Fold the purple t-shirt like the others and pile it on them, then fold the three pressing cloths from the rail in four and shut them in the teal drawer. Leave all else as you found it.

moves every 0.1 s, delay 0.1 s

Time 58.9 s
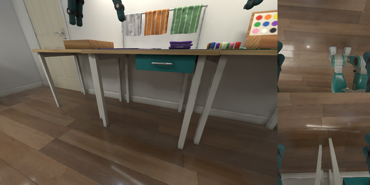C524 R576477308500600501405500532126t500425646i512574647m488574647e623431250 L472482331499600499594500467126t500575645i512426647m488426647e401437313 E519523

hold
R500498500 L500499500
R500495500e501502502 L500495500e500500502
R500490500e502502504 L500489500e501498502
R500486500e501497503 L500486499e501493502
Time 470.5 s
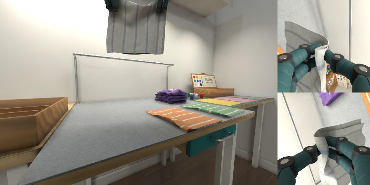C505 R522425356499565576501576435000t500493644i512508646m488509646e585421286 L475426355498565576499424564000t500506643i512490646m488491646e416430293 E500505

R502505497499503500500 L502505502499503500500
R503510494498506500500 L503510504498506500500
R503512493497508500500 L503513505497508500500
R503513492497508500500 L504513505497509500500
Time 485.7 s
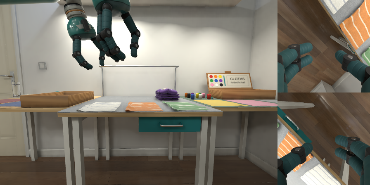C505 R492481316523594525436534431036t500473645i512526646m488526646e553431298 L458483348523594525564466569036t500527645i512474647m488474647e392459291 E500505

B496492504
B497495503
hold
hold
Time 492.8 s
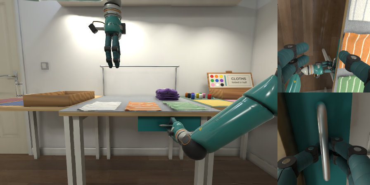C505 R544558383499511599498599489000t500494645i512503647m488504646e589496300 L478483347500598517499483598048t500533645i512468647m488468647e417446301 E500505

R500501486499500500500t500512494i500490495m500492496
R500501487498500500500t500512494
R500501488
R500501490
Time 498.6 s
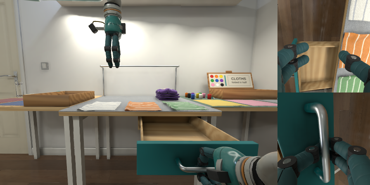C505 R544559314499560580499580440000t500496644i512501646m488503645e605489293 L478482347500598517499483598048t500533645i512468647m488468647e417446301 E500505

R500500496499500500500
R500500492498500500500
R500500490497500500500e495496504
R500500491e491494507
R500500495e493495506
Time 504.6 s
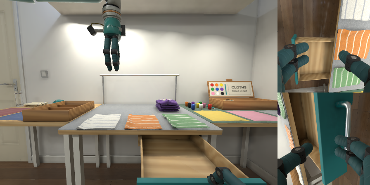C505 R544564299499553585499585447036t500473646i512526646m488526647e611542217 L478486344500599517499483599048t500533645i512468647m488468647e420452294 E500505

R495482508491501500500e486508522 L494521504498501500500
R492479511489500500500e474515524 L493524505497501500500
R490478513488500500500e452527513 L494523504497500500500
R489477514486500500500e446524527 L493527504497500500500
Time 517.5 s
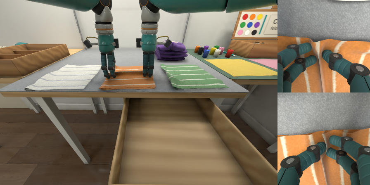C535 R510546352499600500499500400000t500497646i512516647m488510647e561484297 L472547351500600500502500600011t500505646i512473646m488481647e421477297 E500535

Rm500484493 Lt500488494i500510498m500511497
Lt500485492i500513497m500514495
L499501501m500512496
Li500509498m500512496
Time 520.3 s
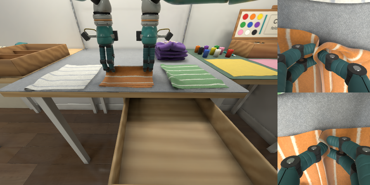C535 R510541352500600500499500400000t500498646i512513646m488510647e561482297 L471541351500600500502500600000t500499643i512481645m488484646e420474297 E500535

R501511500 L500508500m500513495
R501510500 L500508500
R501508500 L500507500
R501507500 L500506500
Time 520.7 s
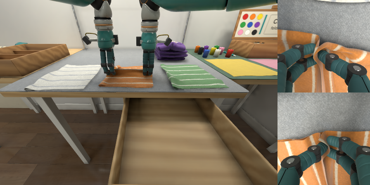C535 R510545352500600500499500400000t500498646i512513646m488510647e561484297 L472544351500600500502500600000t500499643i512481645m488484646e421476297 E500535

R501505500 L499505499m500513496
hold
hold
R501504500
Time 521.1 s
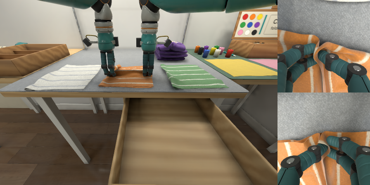C535 R510545352500600500499500400000t500498645i512512646m488510647e561484297 L471545350500600500502500600000t500499643i512481645m488484647e421476297 E500535

Li500507498
Rt500516491
Rt500505495i500497498m500493496
Rt500484500i500511500m500510499
Rt500472500i500520501m500521499
Rt500472501i500522501m500524500
Rt500471500i500517501m500523500
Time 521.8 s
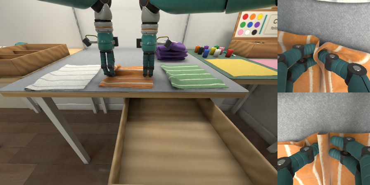C535 R510546352500600500499500400030t500477645i512525646m488524646e561485297 L471545350500600500502500600000t500499643i512481645m488484647e421476297 E500535

Rt500478499i500513501m500517500
Rt500484499i500509501m500512500
Rt500495500i500504501m500505500
Rt500510500i500496500m500494500
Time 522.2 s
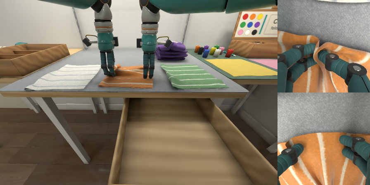C535 R510546352500600500499500400063t500456644i512534646m488539646e561485297 L471545350500600500502500600000t500499643i512481645m488484647e421476297 E500535

Rt500519499i500490499m500487499
Rt500523497i500486498m500483498
hold
Rt500509499i500492499m500491499
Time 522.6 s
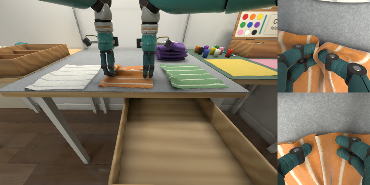C535 R510546352500600500499500400028t500478643i512523645m488525645e561485297 L471545350500600500502500600000t500499643i512481645m488484647e421476297 E500535

Ri500495500m500495500
Rt500499502i500498501m500498501
hold
Rt500498502m500500501
Rt500498501
Rt500497501i500501501m500502501 Lt500493496i500505499m500510496
Rt500491501i500508501m500507501 Lt500509501i500497500m500499499
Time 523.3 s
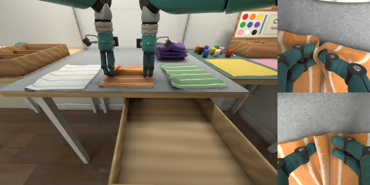C535 R510546352500600500499500400023t500480644i512519645m488521646e561485297 L471545350500600500502500600000t500499643i512481645m488484647e421476297 E500535

R500500500t500485501i500515501m500513501 L500500500t500528503i500489501m500487500
R500499500t500484501i500517501m500515501 L500499500t500533502i500486501m500482500
R500499500t500486501i500516501m500513501 Lt500528501
R500498500t500490500i500512500m500507500 L499498501t500515500m500491500
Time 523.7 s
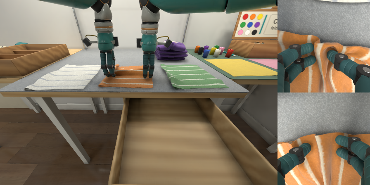C535 R510546352500600500499500400050t500466645i512532646m488533647e561485297 L471545350500600500502500600035t500525646i512471646m488473646e421476297 E500535

R500498500t500497500i500509500m500502500 Lt500506500
R500498500t500501500i500503500 L499498500
R500498500i500498500
R500497500i500496500 L500499500
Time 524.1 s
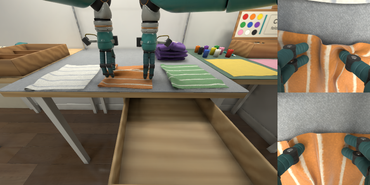C535 R510545352500600500499500400061t500461645i512541647m488537647e561484297 L471544350500600500502500600049t500534645i512468646m488467646e420476296 E500535

L500499500
R500499500
R500499500
Ri500499500 L500500500
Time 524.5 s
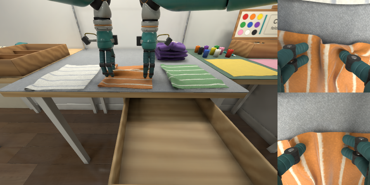C535 R510544352500600500499500400059t500462646i512538647m488537647e561484297 L471544350500600500502500600049t500534645i512468646m488467646e420476296 E500535

hold
hold
R500488500504500500500e509493502 L499488499504500500500t500504500i500495500m500496500
R499477499508500500500e518489502 L498477499509500500500
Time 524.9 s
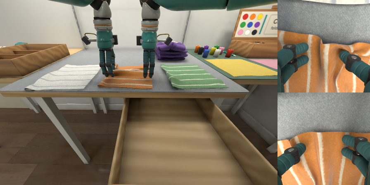C535 R510542352500600502499502400058t500462646i512537647m488537647e563483297 L471542350500600502502498600051t500535645i512467646m488467646e419475296 E500535

R498474498511500500500 L496475499512500500500
R496479498513500500500 L493480498513500500500
R492482500515500500500 L489483500514499500500
R486486501516500500500 L485486501515500500500
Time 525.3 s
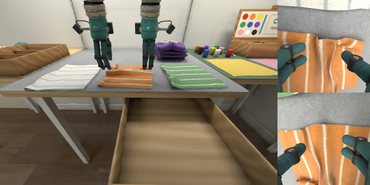C535 R508532352500598522499522402058t500462646i512537647m488537647e570480297 L468532351500598522501478598057t500538645i512463646m488464646e408469293 E500535

R479488502516500500500 L480489502516500500500
R473490503517500500500 L476490503517500500500
R470493503516500500500 L474493504515500500500
R469495504514500501500 L474496504513500500500
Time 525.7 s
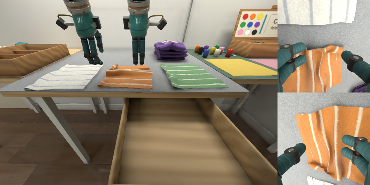C535 R497527354500589545499545411058t500462646i512537647m488537647e566479298 L458528353500589545501455589057t500538645i512463646m488464646e396468286 E500535

R470497505512500501500 L475498504512500501500
R473499504510500500500 L478499504510500501500
R483500502506500500500 L486500502506500500500
hold
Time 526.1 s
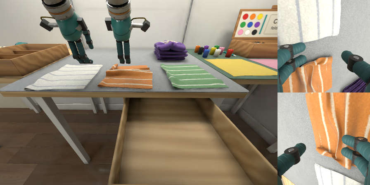C535 R487526356500582557499557418058t500462646i512537647m488537647e558480298 L449527354500582557502443582057t500538645i512463646m488464646e388468280 E500535

hold
hold
B499500500
B494496500
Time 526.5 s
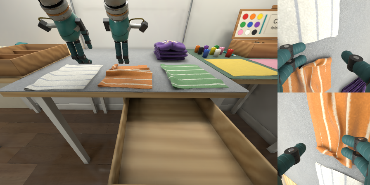C535 R486526356500582557498557418058t500462646i512537647m488537647e558480298 L449527354500582557502443582057t500538645i512463646m488464646e388468280 E500535

B484488500
B473480500
B464474499
B459470499
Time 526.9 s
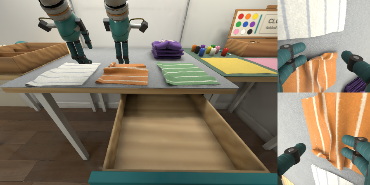C535 R487526356500582557498557418058t500462646i512537647m488537647e558480298 L449527354500582557502443582057t500538645i512463646m488464646e388468280 E500535

B457469500
B460471500
B466475499
B474481499
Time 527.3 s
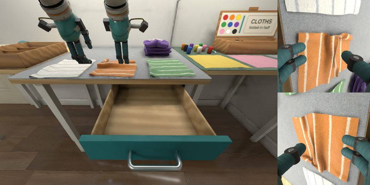C535 R486526356499582558498558418058t500462646i512537647m488537647e557480298 L449527354500582557502443582057t500538645i512463646m488464646e387468281 E500535

B484488500
hold
hold
hold
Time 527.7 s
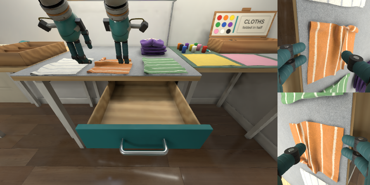C535 R486526356499582557498557418058t500462646i512537647m488537647e558480298 L449527354500582557502443582057t500538645i512463646m488464646e388468280 E500535

hold
hold
hold
hold
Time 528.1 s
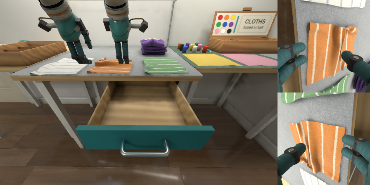C535 R487526356500582557498557418058t500462646i512537647m488537647e558480298 L449527354500582557502443582057t500538645i512463646m488464646e388468280 E500535

R496509498 L495509501
R494518496 L491519501
R493527495 L489527501
R493531495 L490531502
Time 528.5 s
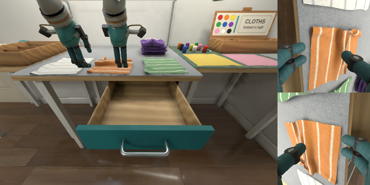C535 R484533354500582557498557418058t500462646i512537647m488537647e556483297 L446534355500582557502443582057t500538645i512463646m488464646e387471279 E500535

R495533497 L494534501
R498532499 L497533501
R500529499 L500529500e504513501
R501524500 L500523500
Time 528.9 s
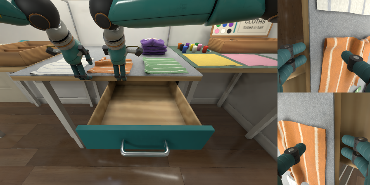C535 R483547354500582557498557418058t500462646i512537647m488537647e553490295 L444548355500582557502443582057t500538645i512463646m488464646e388478278 E500535

R500514500 L500513500
hold
L500500500
hold
hold
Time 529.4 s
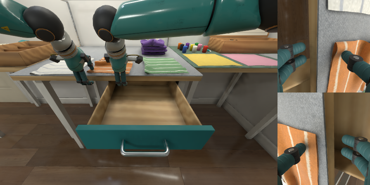C535 R483550354500582557498557418058t500462646i512537647m488537647e553492294 L444551355500582557502443582057t500538645i512463646m488464646e388480278 E500535

hold
hold
hold
R500500501
L499500501
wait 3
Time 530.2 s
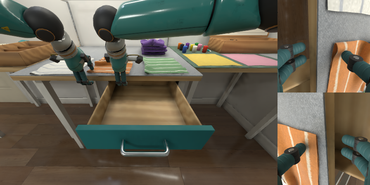C535 R483550354500582557498557418058t500462646i512537647m488537647e553492294 L444551355500582557502443582057t500538645i512463646m488464646e388480278 E500535

R500501500 L500501500
R500503500 L500502500
hold
hold
hold
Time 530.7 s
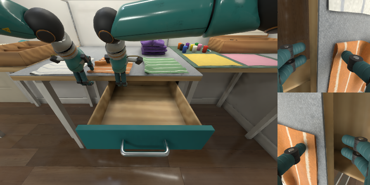C535 R483551354500582557498557418058t500462646i512537647m488537647e553492294 L444552355500582557502443582057t500538645i512463646m488464646e388480278 E500535

R500501500 L500502500
R500502500 L500503500
hold
R500501500
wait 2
